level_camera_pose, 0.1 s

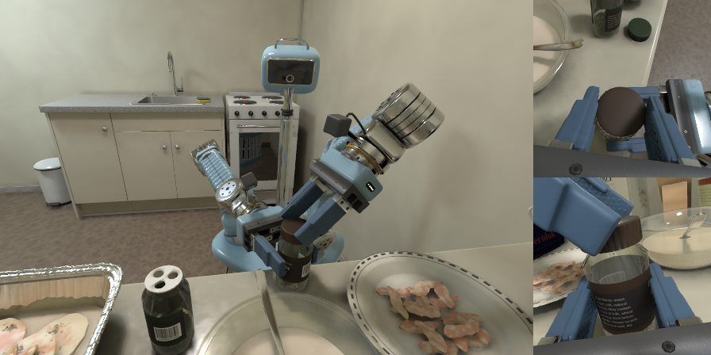R 55 292 337, 51 0 -86, -86 0 -51, 52. L 54 228 340, -68 70 -23, -32 0 95, 47. Camera 1251, 1 41 91, 100 -3 0
R514573334551500414414500449052 L514557335432570477468500595047

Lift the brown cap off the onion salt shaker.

R514573334551500414414500449043 L514557335432569475465500594037
